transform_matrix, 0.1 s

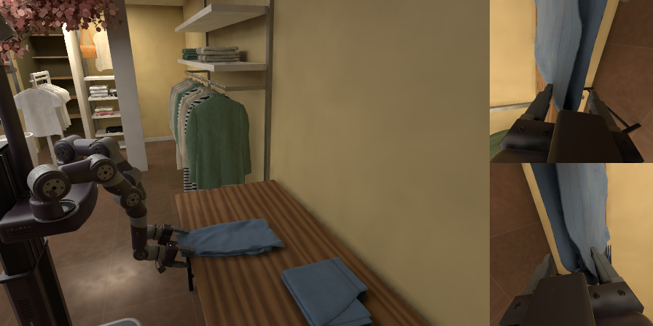R 495 -86 -19, 91 -2 -41, 41 -1 91, 72. L 493 73 -17, 91 -2 -42, -42 1 -91, 70. Base. Camera 370 -1205 877, 32 88 -36, 94 -34 -1
right matrix: 0.025 0.414 0.910 0.495 1.000 -0.014 -0.022 -0.086 0.004 0.910 -0.415 -0.019; gripper: 0.072
left matrix: -0.026 -0.425 0.905 0.493 -1.000 0.011 -0.024 0.073 0.000 -0.905 -0.425 -0.017; gripper: 0.070
base: 0.000 0.000 0.000

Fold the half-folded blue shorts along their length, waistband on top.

right matrix: 0.026 0.415 0.909 0.495 1.000 -0.014 -0.022 -0.086 0.004 0.910 -0.416 -0.019; gripper: 0.069
left matrix: -0.027 -0.425 0.905 0.493 -1.000 0.012 -0.024 0.073 0.000 -0.905 -0.425 -0.017
